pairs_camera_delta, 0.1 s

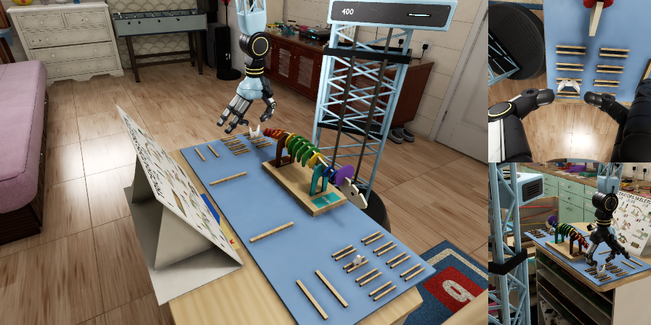R 38 -151 1097, 1 83 55, -88 27 -39, 48, tips 0 -37 159, 30 122 159, 0 34 161, -30 124 157. Base. Camera 1348, -1 -83 -56

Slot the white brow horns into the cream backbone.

position x=-1 y=+6 z=+5 rotation rx=+0.1 ry=-0.1 rz=+0.2 grip=+1 thumb thumb_x=+0 thumb_y=+0 thumb_z=-1 index index_x=+0 index_y=+4 index_z=-4 middle middle_x=+0 middle_y=+0 middle_z=+0 ring ring_x=+0 ring_y=+0 ring_z=+0 | base forward=+0 left=+0 turn_left=+0.0
